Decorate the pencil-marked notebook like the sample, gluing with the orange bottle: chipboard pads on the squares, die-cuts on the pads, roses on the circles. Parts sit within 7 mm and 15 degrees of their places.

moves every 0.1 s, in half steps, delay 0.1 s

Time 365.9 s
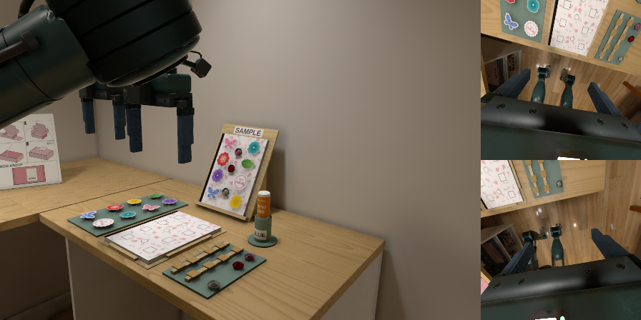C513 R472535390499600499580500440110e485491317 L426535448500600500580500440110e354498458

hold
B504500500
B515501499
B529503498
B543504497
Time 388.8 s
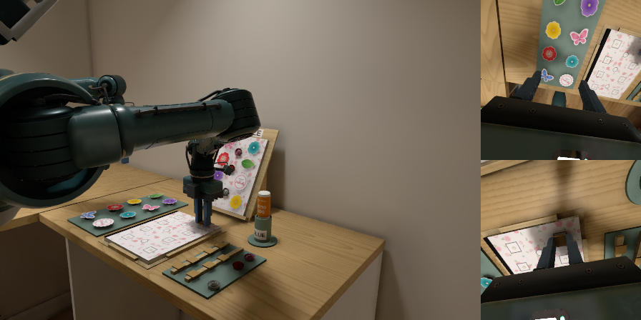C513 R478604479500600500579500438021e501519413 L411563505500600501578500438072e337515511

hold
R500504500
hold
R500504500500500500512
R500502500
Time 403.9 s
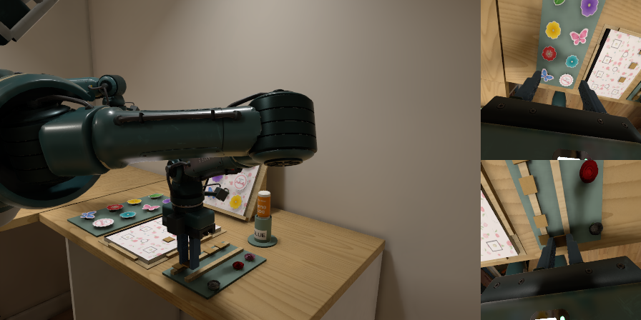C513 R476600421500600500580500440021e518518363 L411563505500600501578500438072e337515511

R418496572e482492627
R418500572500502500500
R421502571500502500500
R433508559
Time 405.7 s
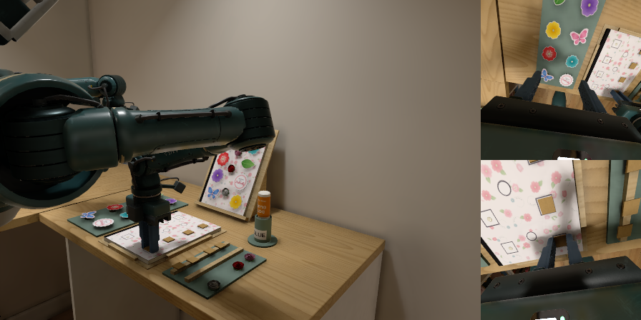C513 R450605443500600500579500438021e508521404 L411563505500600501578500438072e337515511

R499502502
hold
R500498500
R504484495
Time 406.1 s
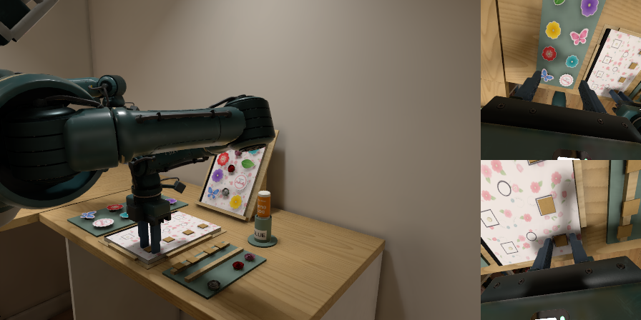C513 R450605444500600500579500438033e508521404 L411564505500600501578500438072e337515511

R514470486
R540468465
R566478440e537472409
R579492429
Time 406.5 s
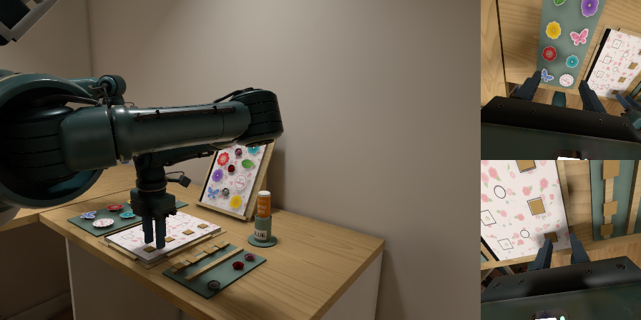C513 R458599436500600500579500438033e513517392 L411563505500600501578500438072e337515511

R575502434
R555514449
R534522469
R515516485
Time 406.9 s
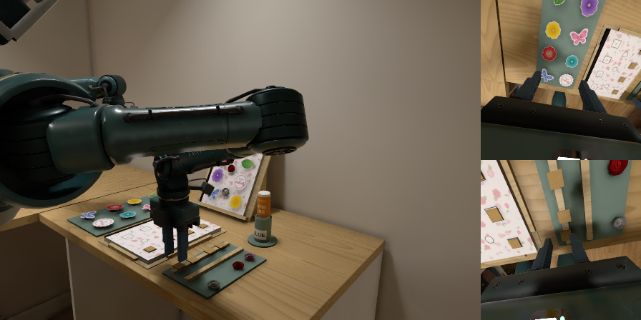C513 R470602425500600500579500438033e518518374 L411563505500600501578500438072e337515511

R506506496
hold
hold
R500512500
R500522500500498500500
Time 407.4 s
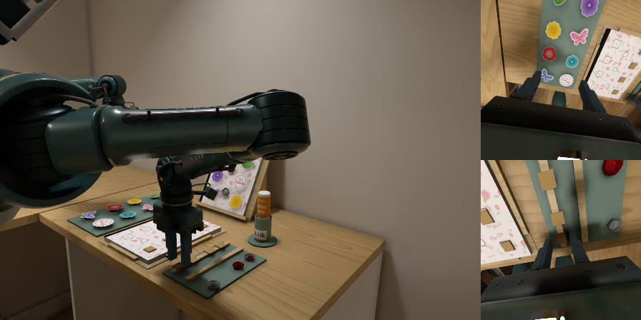C513 R471602425500600500579500438033e518518373 L411563505500600501578500438072e337515511

R501518498
hold
R500500500
hold
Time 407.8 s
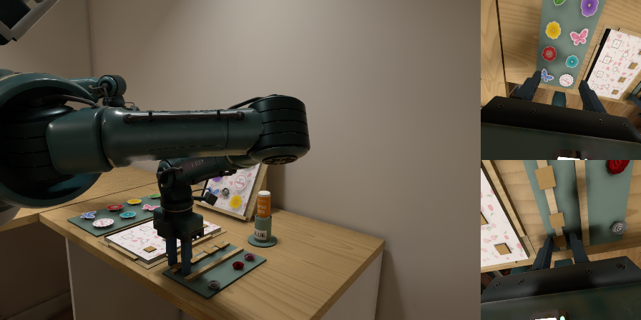C513 R471605425500600500579500439033e518520374 L411563505500600501578500438072e337515511

R499500502500500500485
hold
R500500500
hold
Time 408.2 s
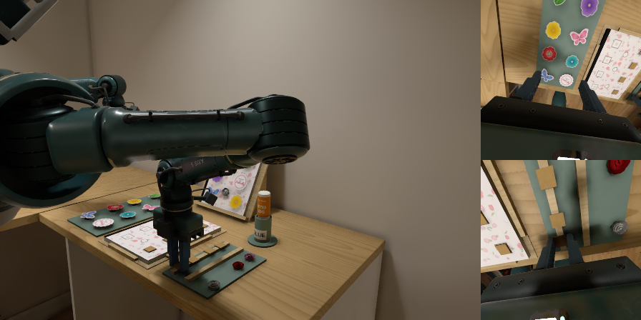C513 R471605425500600500579500439022e518520374 L411563505500600501578500438072e337515511

hold
hold
R499496502
R492482508
R481466516
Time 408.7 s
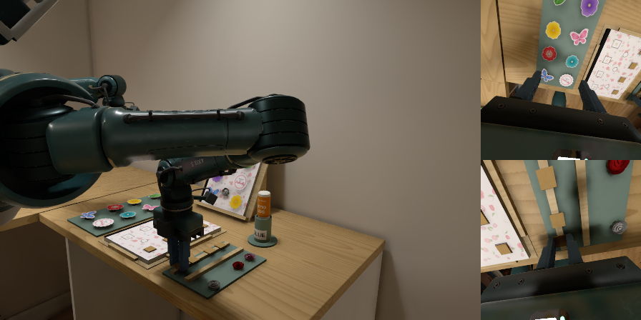C513 R471604425500600500579500439021e518519374 L411563505500600501578500438072e337515511

R456470538
R432482561e474486604
R418492574e463496621
R417496576500502500500e455504615
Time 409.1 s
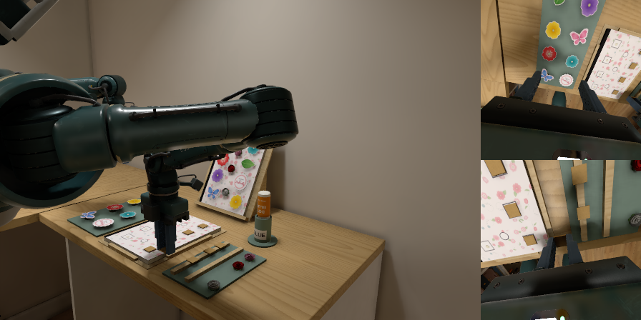C513 R460600435500600500579500439021e515517386 L411564505500600501578500438072e337515511

R415500575e446510610
R415500575
R416502573
R422504568
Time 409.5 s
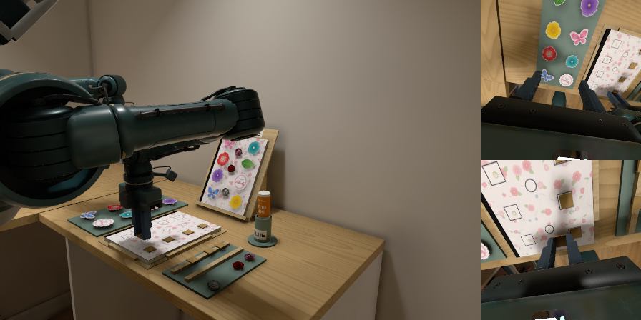C513 R442599451501600500579499438021e503518410 L411563505500600501578500438072e337514511

R442514552
R463520532
R485516515
R496506505
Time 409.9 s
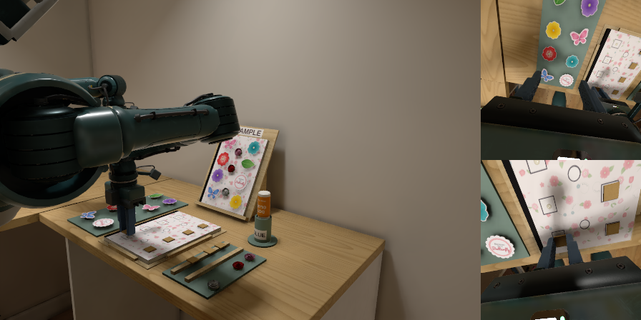C513 R431602460501600500579499438021e492522423 L411564505500600501578500438072e337515511

hold
hold
hold
hold
R502512501
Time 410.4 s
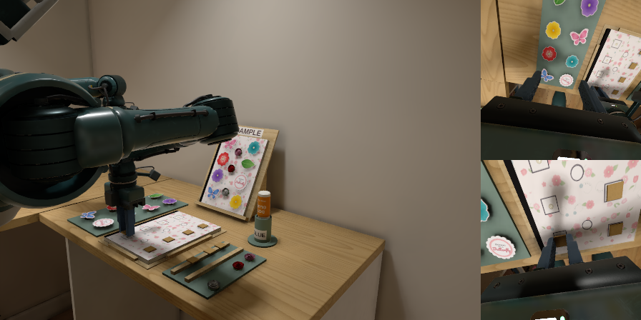C513 R431603460500600500579500439021e492523423 L411563505500600501578500438072e337515511

R502522501499500502500
R502518501
hold
hold
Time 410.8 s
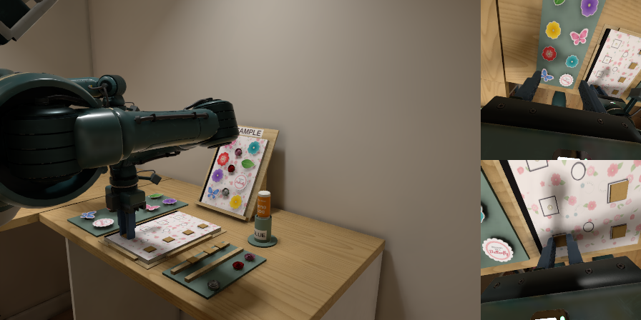C513 R431605460500600500579500439021e492524423 L411563505500600501578500438072e337515511

hold
R502504501501500498512
R502502501
hold
R500498500
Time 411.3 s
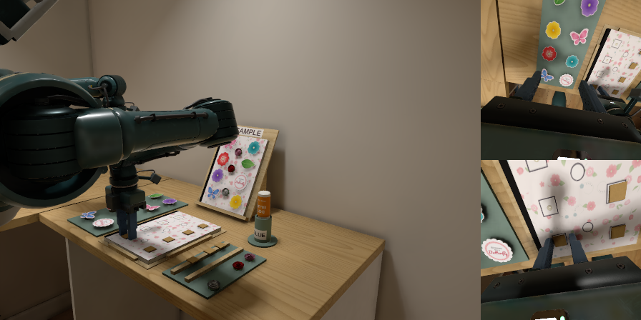C513 R431605460500600500579500439033e492524423 L411563505500600501578500438072e337515511

R508482497
R520466489
R550468469
R581480451
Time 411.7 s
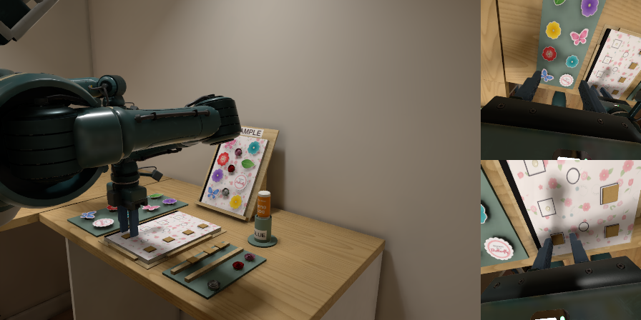C513 R434601459500600500579500439033e496521419 L411563505500600501578500438072e337515511

R598492441e569478412
R599498439
R597500438
R599500439
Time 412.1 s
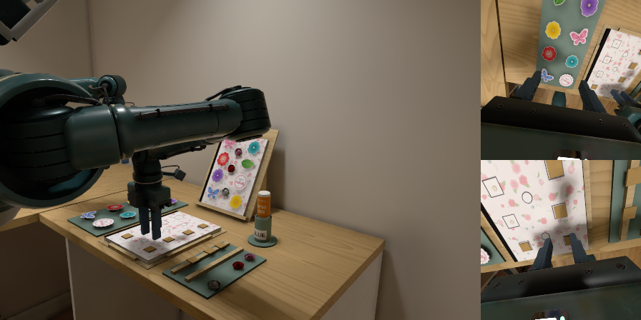C513 R454599446500600500579500439033e511517398 L411563505500600501578500438072e337515511

R599502439
R593506443
R569514459e515500426
R544522473
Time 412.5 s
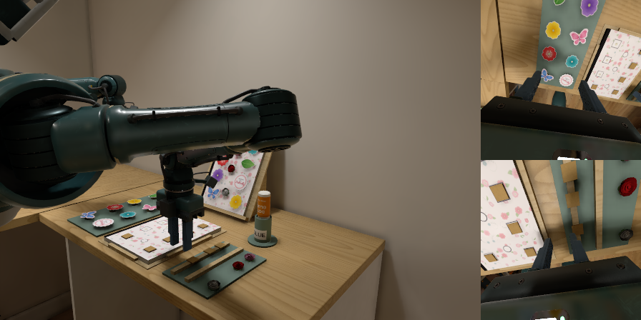C513 R472599435500600500579500439033e517517380 L411563505500600501578500438072e337515511

R520516489
hold
hold
R500500500
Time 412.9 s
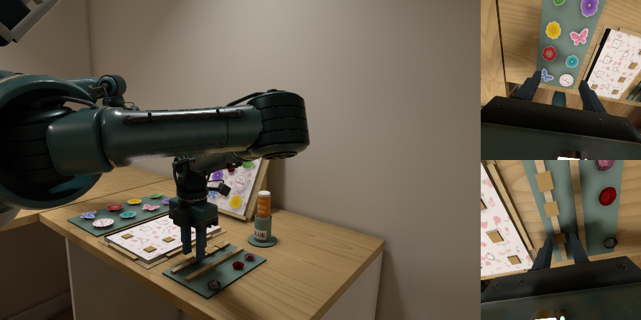C513 R478602432500600500579500439033e518518374 L411563505500600501578500438072e337515511

R500502500
R500512500
R497522501500502500500
R497516501
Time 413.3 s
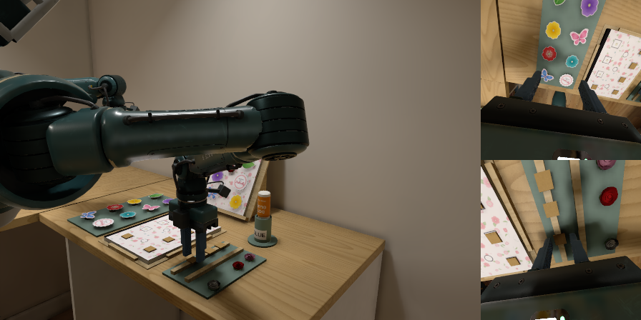C513 R478604432500600500579500439033e518519375 L411563505500600501578500438072e337515511

R500506500
hold
hold
R500500500500500500486
hold
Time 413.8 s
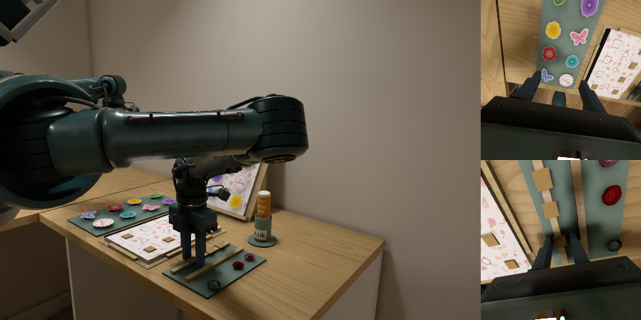C513 R478605432500600500578500438033e518520375 L411563505500600501578500438072e337515511

hold
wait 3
R497498501
R495484507
R488470514
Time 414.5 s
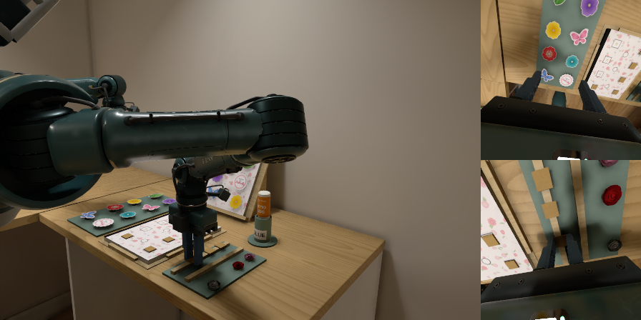C513 R478605432500600500578500438021e517519376 L411563505500600501578500438072e337515511

R468470535
R449478557
R435490568
R432496571e466498598
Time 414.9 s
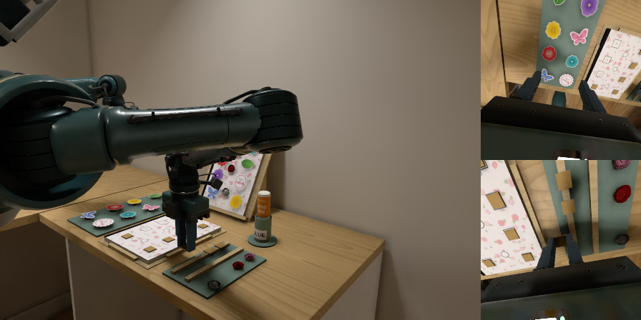C513 R472600439500600500578500438021e516517384 L411563505500600501578500438072e337515511

R432498571e462500592
R433500574e455504589
R433500574
R433500574
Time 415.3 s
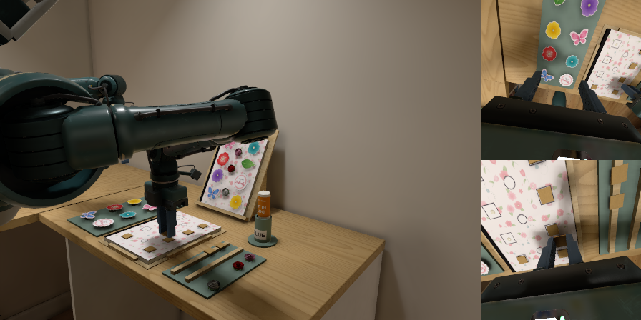C513 R457599454500600499578499438021e507518405 L411563505500600501578500438072e337515511

R434502570501498503500
R441506564
R457512547
R473518528
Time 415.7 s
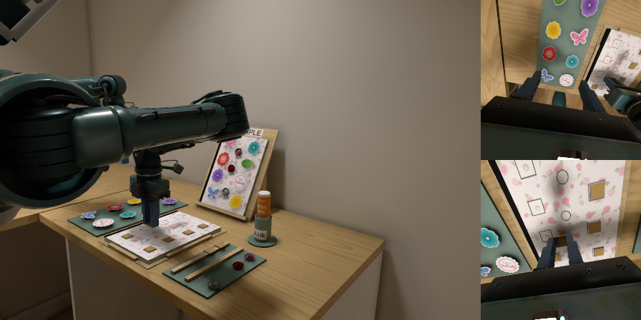C513 R443600469500600499579500438021e495521420 L411563505500600501578500438072e337515511

R490514513
hold
R500502500
hold
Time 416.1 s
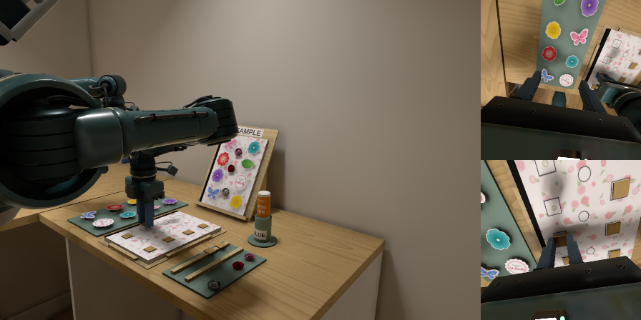C513 R439603473500600500579500439021e491523424 L411563505500600501578500438072e337515511

hold
hold
R502512501
R502522501
R500518500
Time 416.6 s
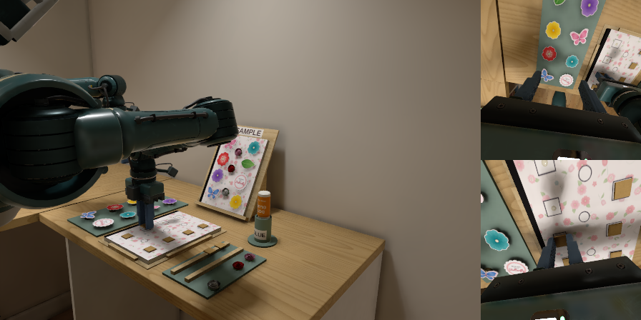C513 R440604473500600500579500439021e491524424 L411563505500600501578500438072e337515511

hold
hold
R500502500500500500512
hold
hold
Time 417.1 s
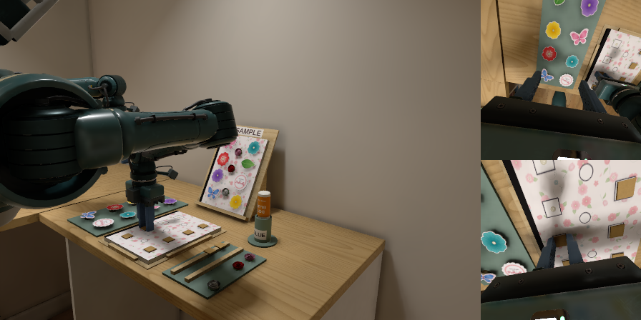C513 R440605473500600500579500439031e491525424 L411564505500600501578500438072e337515511

R501498498
R506484496
R512470492
R536466476
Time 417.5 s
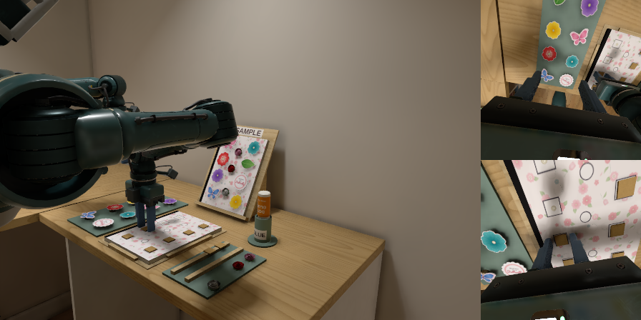C513 R440604473500600500579500439033e492524423 L411564505500600501578500438072e337515511

R562474459
R579486450e558476433
R582496447
R583500445
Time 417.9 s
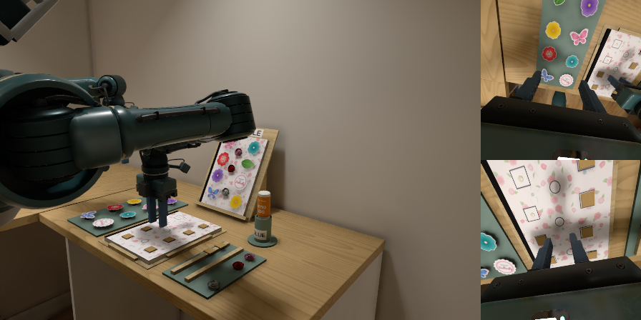C513 R454599464500600500579500438033e504518409 L411564505500600501578500438072e337515511

R583502445
R583502445
R583500445
R580502447
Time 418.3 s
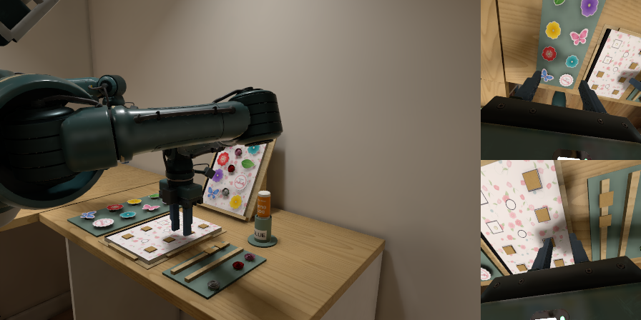C513 R469599454499600500579501439033e511518396 L411563505500600501578500438072e337515511

R574506451e522496427
R554516464
R532522481
R514516493
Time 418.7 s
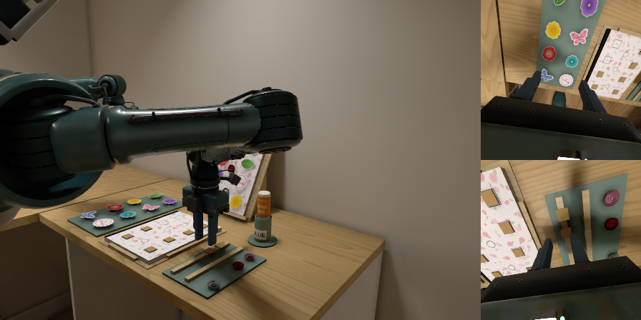C513 R484600444499600500579501439033e516518381 L411563505500600501578500438072e337515511

R505506498501502498500
hold
R498498499500500500500
hold
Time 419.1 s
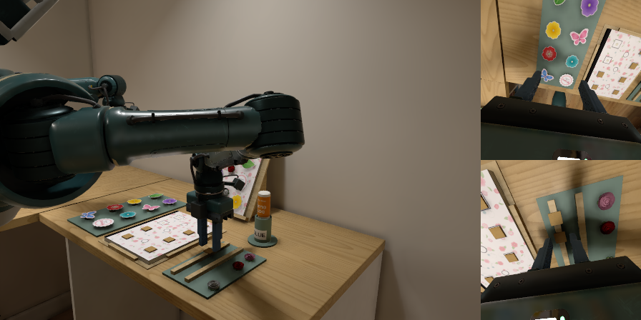C513 R486602443500600500578500438033e517519380 L411563505500600501578500438072e337515511

R500500500
R500502500
R502512501
R501522503
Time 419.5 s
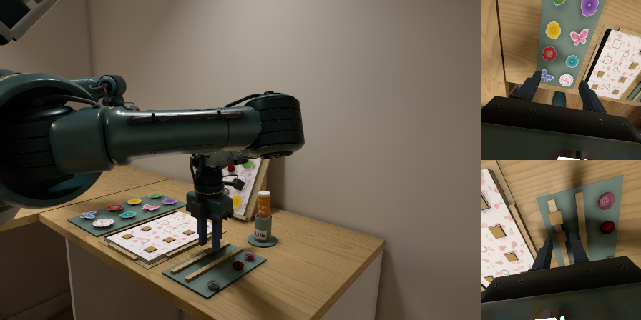C513 R486603443500600500579500438033e517519380 L411563505500600501578500438072e337515511

R500518500
R500506500
hold
hold
R500500500500500500485
